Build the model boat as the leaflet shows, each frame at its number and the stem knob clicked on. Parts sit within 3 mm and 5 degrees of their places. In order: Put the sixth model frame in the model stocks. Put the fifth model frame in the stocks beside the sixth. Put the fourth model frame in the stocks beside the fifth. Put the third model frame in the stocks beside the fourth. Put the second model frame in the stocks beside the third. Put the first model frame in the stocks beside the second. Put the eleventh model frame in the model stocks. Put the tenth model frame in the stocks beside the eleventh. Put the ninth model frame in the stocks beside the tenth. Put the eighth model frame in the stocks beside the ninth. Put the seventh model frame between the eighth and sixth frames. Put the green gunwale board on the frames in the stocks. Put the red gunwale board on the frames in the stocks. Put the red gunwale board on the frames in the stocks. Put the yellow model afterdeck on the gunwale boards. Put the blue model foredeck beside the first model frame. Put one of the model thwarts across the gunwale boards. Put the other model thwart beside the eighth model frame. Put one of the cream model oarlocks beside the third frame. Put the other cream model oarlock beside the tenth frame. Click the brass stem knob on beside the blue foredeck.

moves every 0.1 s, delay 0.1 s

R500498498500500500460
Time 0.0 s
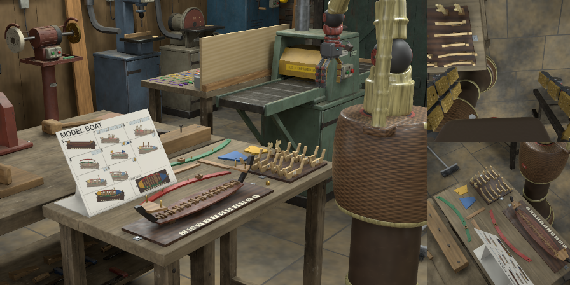C517 R623635888500600500565500576132e639492815

R498500496500502500460
R494503493500505500460
R488508485500511500500
R480514477500517500460
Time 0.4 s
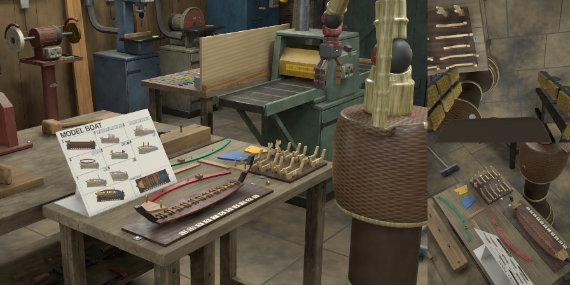C517 R621636886500600500569500572128e639492815

R474519470500523500460
R470521467501526500460
R469522465500528500460
R469523465500528501460
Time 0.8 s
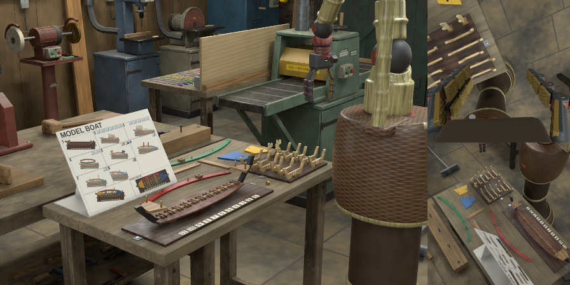C517 R610645874501600500590499544093e633493813

R469524466500528501460
R469524465500529501460
R469524465500529501460
R469524466500528501465
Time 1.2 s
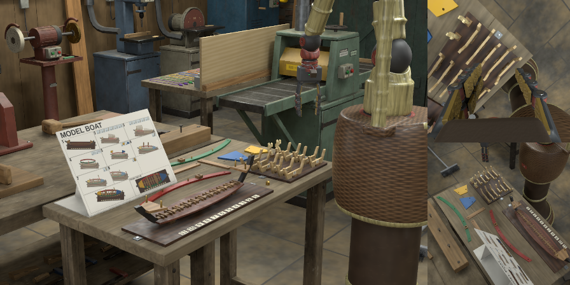C517 R596656860501600500600499502057e624497813

R469526466500527501500
R470527467500527501500
R472529468500526501500
R473532470500525501500
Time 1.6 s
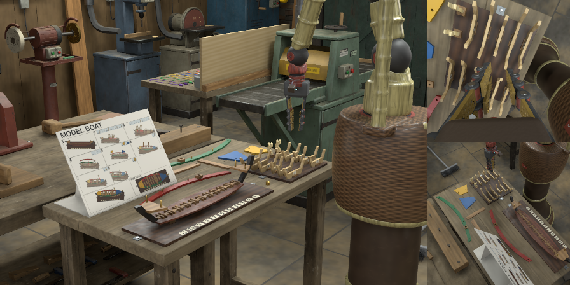C517 R582668846501600500593499463026e611503812

R477534475500521501500
R483535481499516501500
R490529488499511501500
R496520495
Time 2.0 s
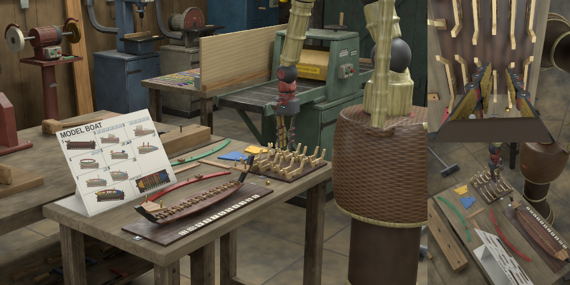C517 R573683836502600500579499438026e598514813

R500510499
hold
hold
hold
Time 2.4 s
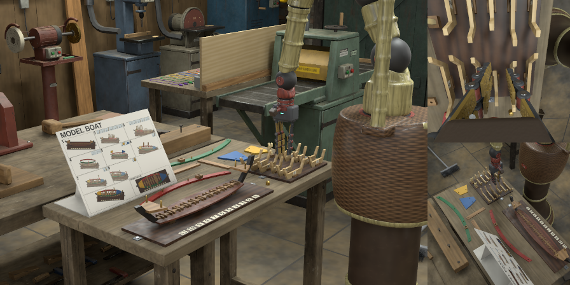C517 R572688835501600500577499436026e594518815

hold
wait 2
R502497501
hold
R502498500
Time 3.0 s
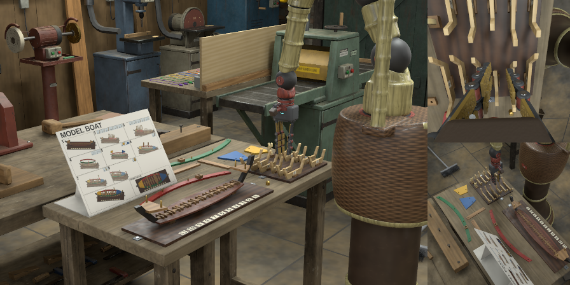C517 R572687835501600500577499436026e595518815

hold
hold
R505498503
R510497507
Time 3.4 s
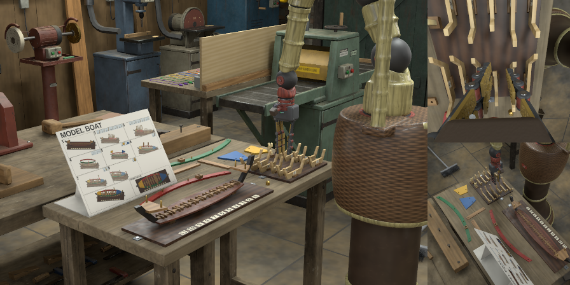C517 R572687835501600500577499436026e595518815

R519495513
R527494518500500501500
R534494523
R538495527
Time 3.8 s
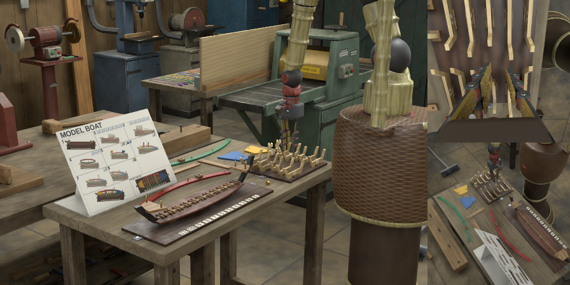C517 R579686841500600499577500436026e600517819

R536500526501500500500
R532507523
R523515516
R515521510
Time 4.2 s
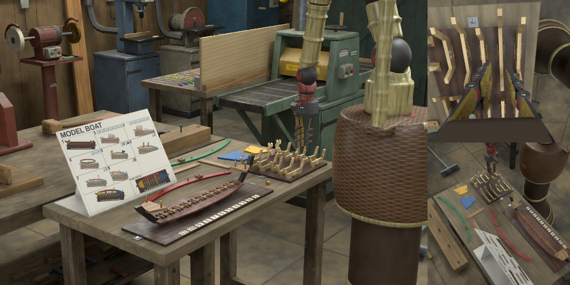C517 R594687851499600500577501436026e611517827

R508519504
R503513501
R501505499
hold
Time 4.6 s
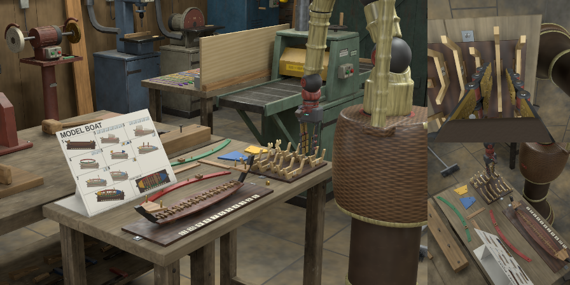C517 R598695855500600500577500436026e612524833

hold
hold
R500499499
R499499498
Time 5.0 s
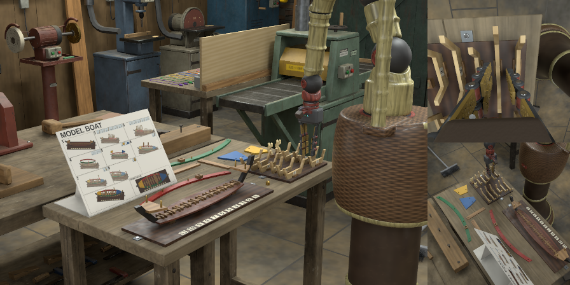C517 R599695854500600500577500436026e612524833

hold
hold
R501498499
hold
hold
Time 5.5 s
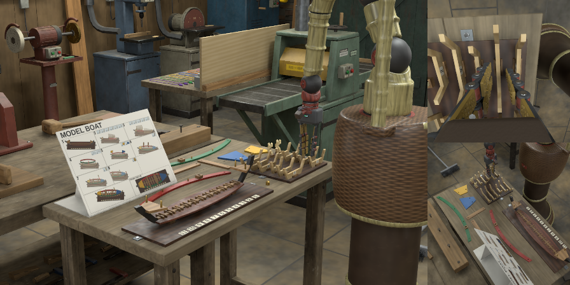C517 R598695854500600500577500436026e611524833

R501501500
R501505501
R501509500
R500511499
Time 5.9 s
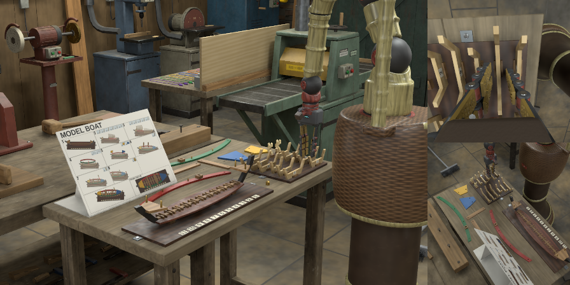C517 R598697855500600500577500436026e611525833

R500509499
R501506499
R501502499
hold
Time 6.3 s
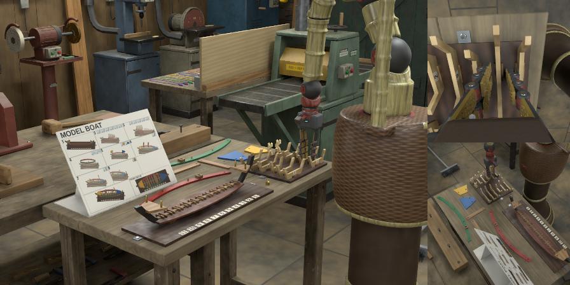C517 R598701855500600500577500436026e610529835

hold
R500499499500501500474
hold
R501499499500500500500
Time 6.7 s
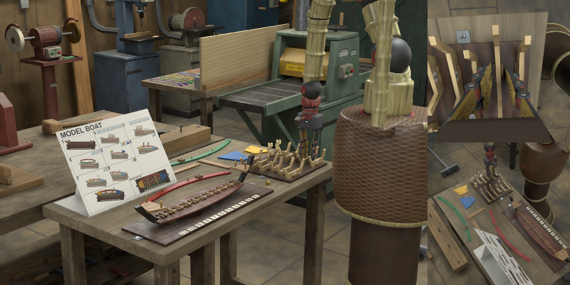C517 R598701855500600500577500436026e610530836

R501498499
hold
hold
hold
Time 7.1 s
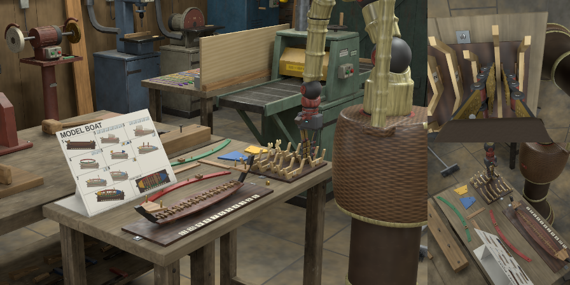C517 R598701855500600500577500436009e610530836

hold
hold
hold
R500495499
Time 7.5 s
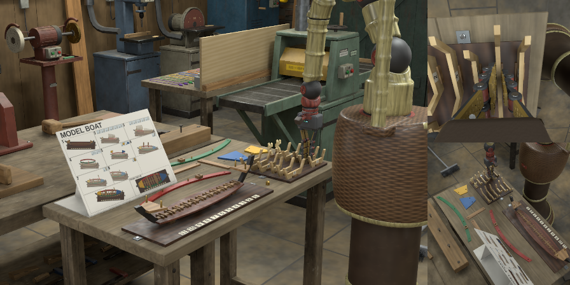C517 R598701855500600500577500436008e610530836

R500488499
R499479498500499500500
R496470494500498500500
R489465486500495500500
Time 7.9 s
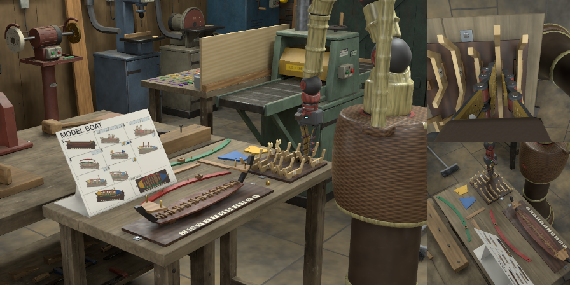C517 R598695854500600500577501437008e611526833

R478465475500491500500
R469470467500487500500
R465476462499485500500
R463481460499484500500
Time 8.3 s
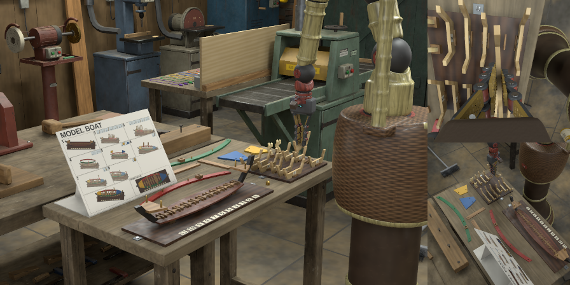C517 R588682843500600501586501449008e608514820

R463484460499484500500
R463486460499484500500
R463487459499484501500
R463489458499484501500
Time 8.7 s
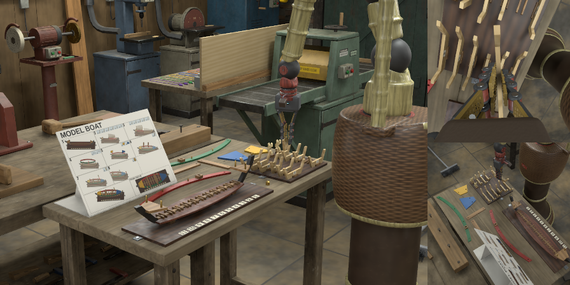C517 R571675826501600501595500470008e600508806

R462490459498484501500
R462491459498483500500
R462492460499483500500
R462491459499484501500
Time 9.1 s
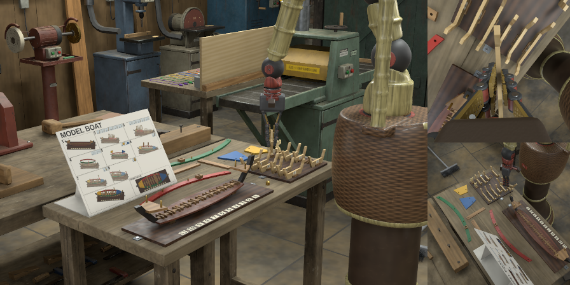C517 R554671809501600501600499494008e592506792

R463491459499484501500
R462491459499483501500
R462492459499483500500
R462491459499484500500
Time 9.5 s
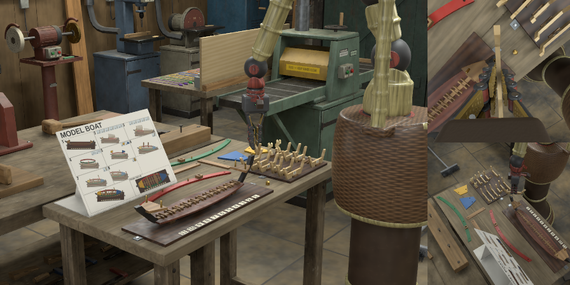C517 R538668791500600501598499519008e586506780

R462492459498484501500
R461493459498483501500
R462495459499483501500
R461496459499484501500
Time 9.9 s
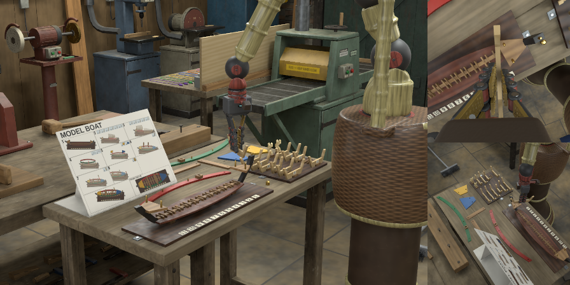C517 R521665774501600500591499542008e580508770

R462500459499484500500
R462505459499483500500
R463511460499484501500
R466519463499485501500
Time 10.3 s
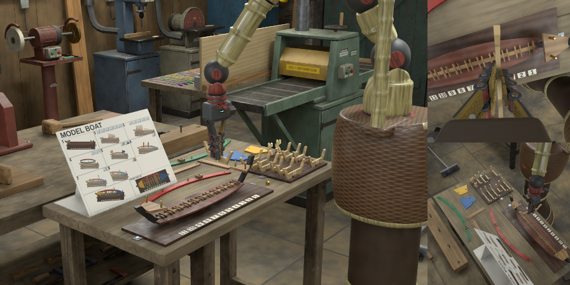C517 R504667756501600500578499563008e571515760

R471529467499487501500
R478537475499490501500
R486541484499493502500
R494537492499496502500
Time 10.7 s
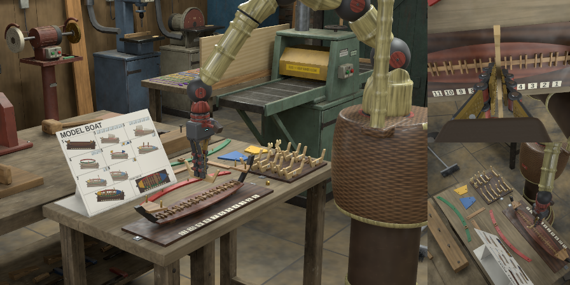C517 R492680743502600500566499575008e560529752

R499527498
R501513501500500501500
R502504501
hold
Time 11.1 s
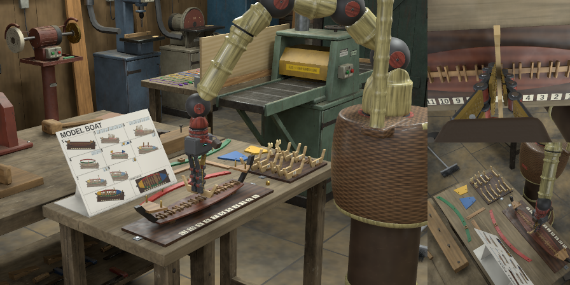C517 R490690742500600500564500577008e556538751

hold
hold
hold
hold
R503498502
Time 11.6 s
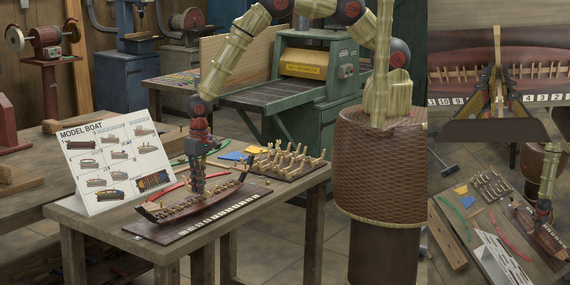C517 R490691742500600500564500577008e555539751

hold
hold
hold
R501498499
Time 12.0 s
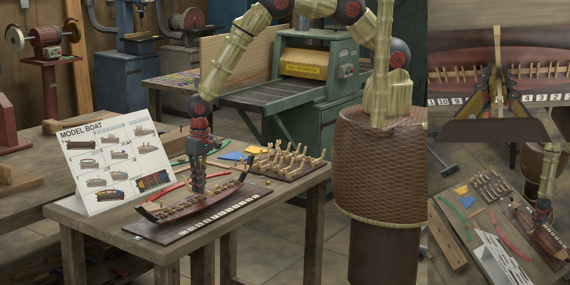C517 R491691742500600500564500577008e556538751

R502498498
R503498496501500500500
R503499496
R502500497
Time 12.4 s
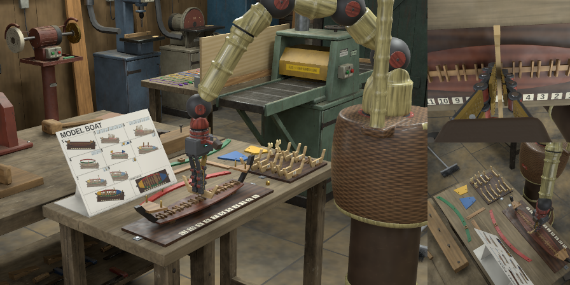C517 R491691741500600501564499577008e556539750

R502502499
R502503500
R502503501
R501503501500500500500
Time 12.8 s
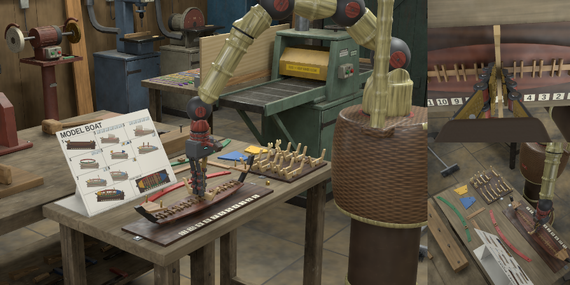C517 R491693741501600501564499577008e555540750

R501503500
R501503500
R501501500
hold
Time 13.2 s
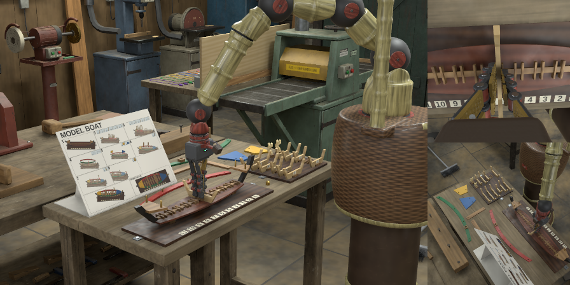C517 R491694741501600501564499577008e554541750

R502498500
hold
hold
hold
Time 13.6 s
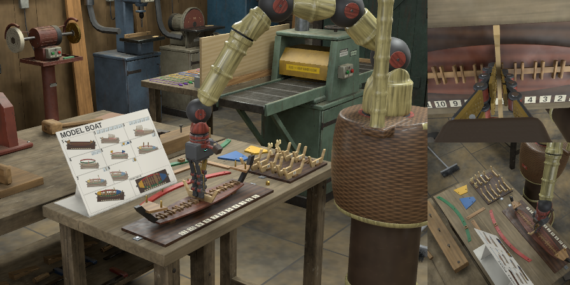C517 R491694741501600501564499577008e554541750

hold
hold
hold
R502498500500500500515
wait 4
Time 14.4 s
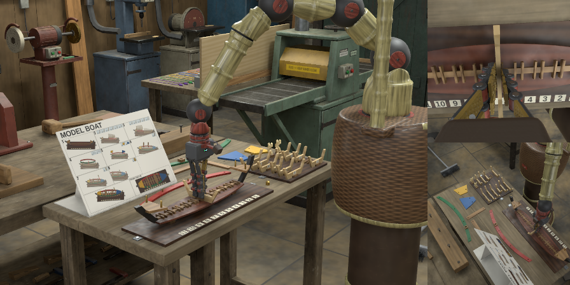C517 R491694741501600501564499577012e555541749

R501498500
R501495500
R501489500
R502482501500500500503
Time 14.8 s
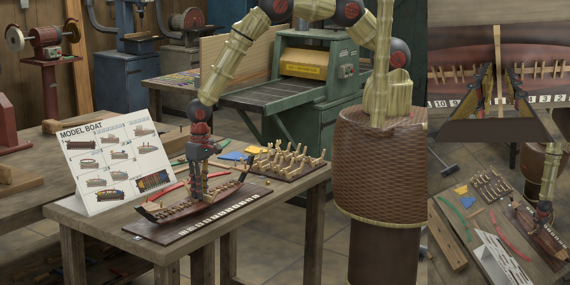C517 R491694741501600501564499577023e555541749

R503475502500501500500
R506472510500504500500
R511473523500510500500
R516478534500514500500
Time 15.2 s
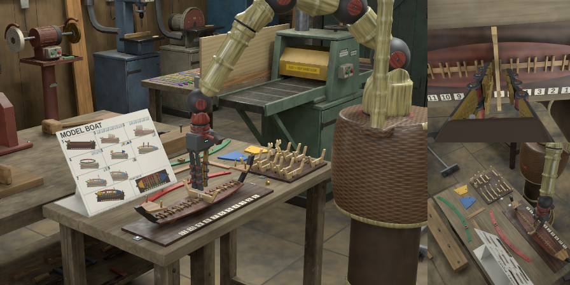C517 R492685742501600501566499575024e558534751

R520484540500517500500
R521489543500518500500
R521492544500518500500
R521494543500518500500
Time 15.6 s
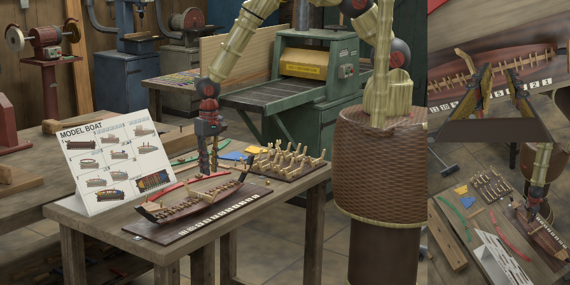C517 R500678759500600500582500557026e564525761

R522496543501518500500
R521496543501518500500
R522497543501519500500
R521498544501519500500
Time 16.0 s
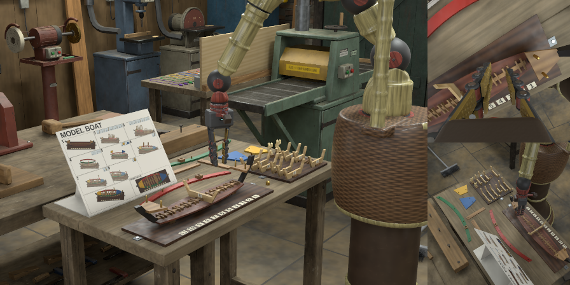C517 R508677777500600500594500533026e568521772

R521499544500518500500
R521499543500518500500
R521499543501518500500
R521500543501518500500
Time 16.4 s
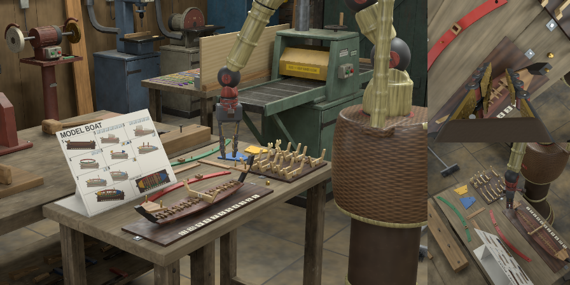C517 R517677796500600499600500506026e572519783

R521500543501518500500
R521501543500518500500
R521502543500518500500
R521504544501518500500
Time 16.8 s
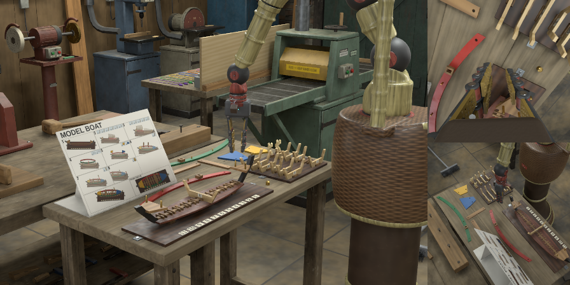C517 R526678815499600499598500479026e577519794

R521506544501519500500
R521509543501519500500
R521514542501518500500
R518519538501516500500
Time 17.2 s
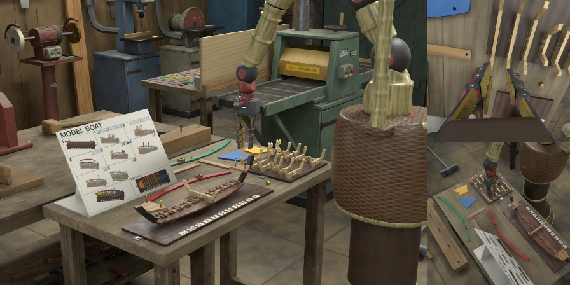C517 R535681834499600499588500452026e581522806

R514524529501512500500
R509525518501507500500
R505520507501503500500
R502512501
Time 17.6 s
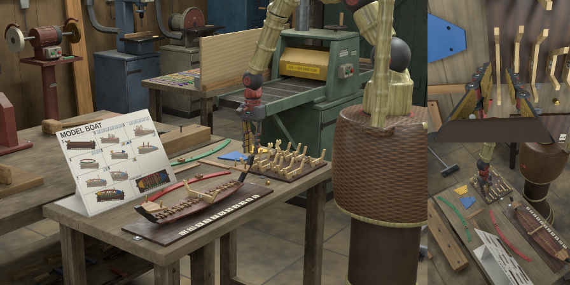C517 R541691847499600499577500437026e581530816

hold
R501500499500500500500
R501498500
hold
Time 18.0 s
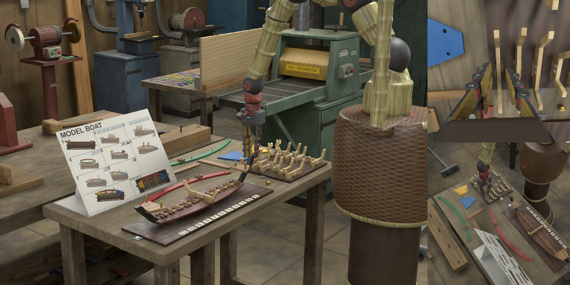C517 R541695847500600500577500436026e580533817

hold
hold
R501499500
hold
hold
R501498500
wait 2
R501501499
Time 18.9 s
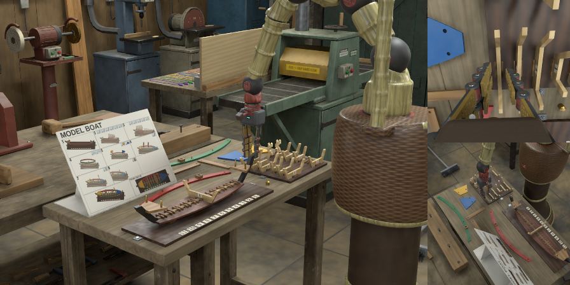C517 R541695847500600500577500436026e580533818

R500504498
R501508498
R501511499
R501510500
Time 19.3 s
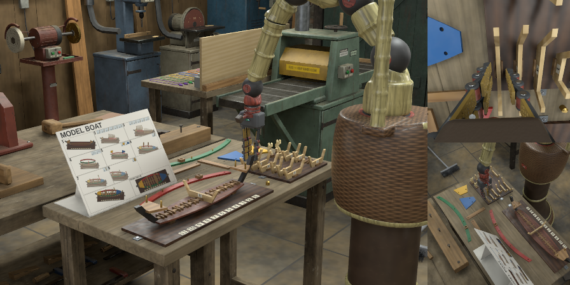C517 R540698847500600500577500436026e579535818

R501506500500500500475
R501502500
hold
hold
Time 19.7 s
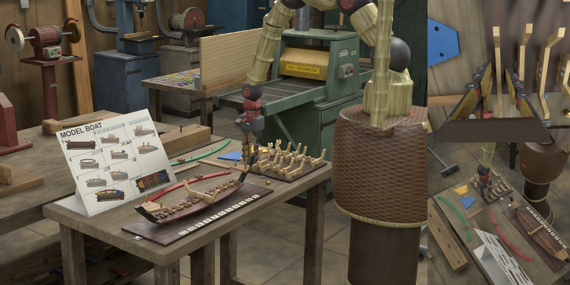C517 R540701847500600500577500436025e578538819

hold
hold
hold
hold
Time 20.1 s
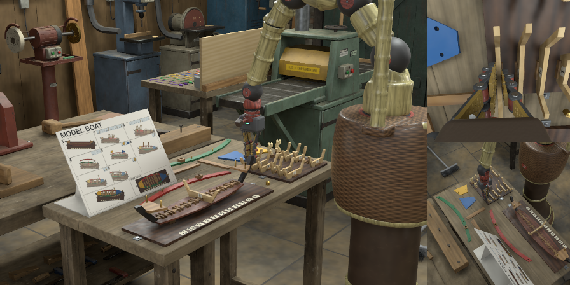C517 R540701847500600500577500436008e578538819

R502497500
R502492500
R501486500
R500475498500499501500
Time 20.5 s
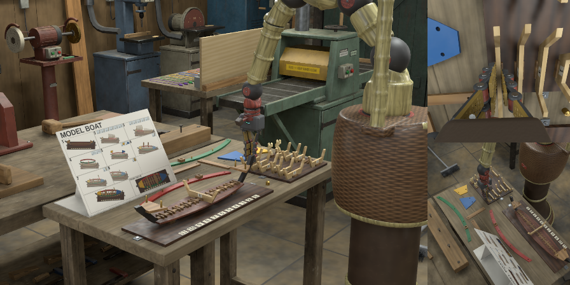C517 R540699847500600500577500436008e578537818

R498465493500496500500
R493461482500491500500
R488465469500486500500
R484472459500482499500
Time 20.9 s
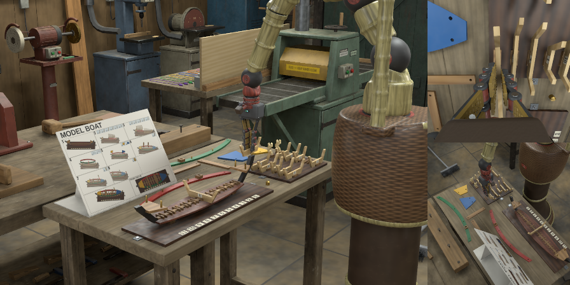C517 R538685841499600500583501444008e581526813

R482478454499479499500
R481484452499478500500
R480487452499478500500
R480489451499477500500
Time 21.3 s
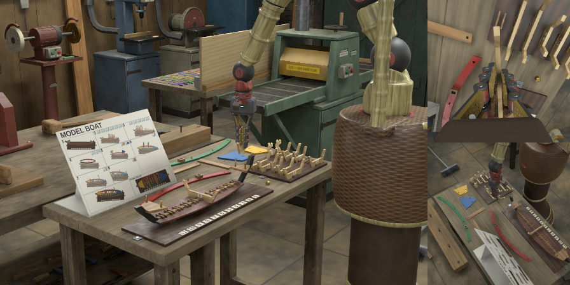C517 R529677821500600501596500471008e580519799

R480491451499477500500
R480493450499477501500
R479494450499477501500
R479495450499477500500
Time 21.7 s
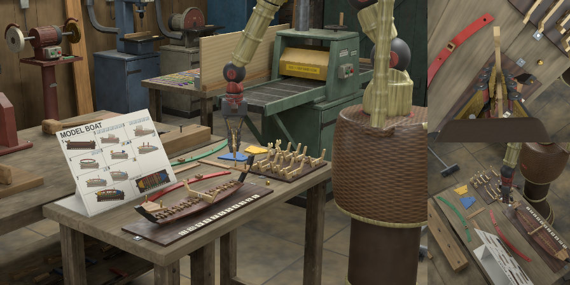C517 R520674800500600501600500505008e576517786

R479497450499477500500
R480499450499476500500
R480500450499477501500
R480502450499477501500
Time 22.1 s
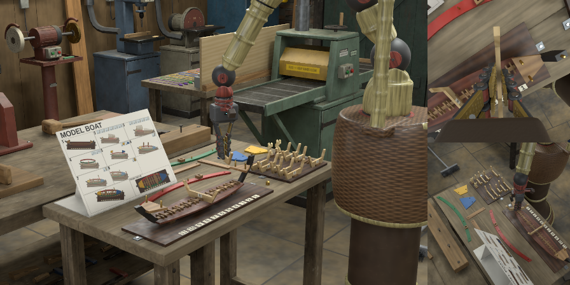C517 R510673778500600501592499539008e571518773

R480505451499477500500
R481512452499478500500
R481518455499479501500
R486525465499484501500
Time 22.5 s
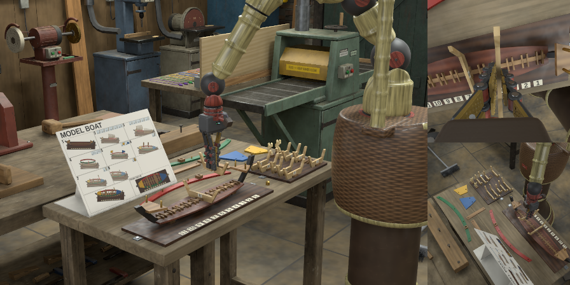C517 R501678757500600501574499567008e566523761

R491528477499489501500
R497525489499494501500
R500517497
R502508501
